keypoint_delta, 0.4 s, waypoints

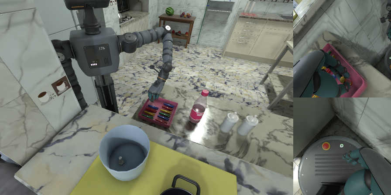R -321 1005 693, 43 66 62, 0 68 -73, 96, tips 15 -12 123, 21 106 124, 4 106 125, -13 107 122, -28 104 102. L 52 611 666, 0 100 0, 65 0 76, 7, tips 15 -33 124, 24 -54 126, 6 -57 125, -10 -40 66, -22 -39 59. Camera 1487, 1 67 74, 100 -2 0

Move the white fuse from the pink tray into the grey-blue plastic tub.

R500500500500500500500500500 L499460493495500495505500506t500494498i500503499m500504499r500500496l501499496
